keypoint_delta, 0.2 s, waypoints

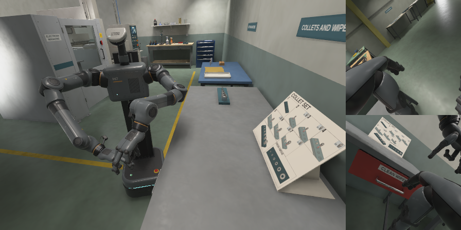R -284 618 599, 43 90 -9, 82 -43 -39, 96, tips 17 -13 122, 29 102 125, 6 107 124, -13 40 67. L -206 463 473, -9 99 -8, 54 12 83, 96, tips 16 13 122, 29 -105 124, 6 -107 125, -13 -40 67. Base. Camera 1430, -2 48 88, 100 5 0

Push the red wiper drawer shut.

R494492500500501502500502502t500500500i500504499m500500500r500500500 L500492500t500500500i500499499m500500500r500500500 B500500500
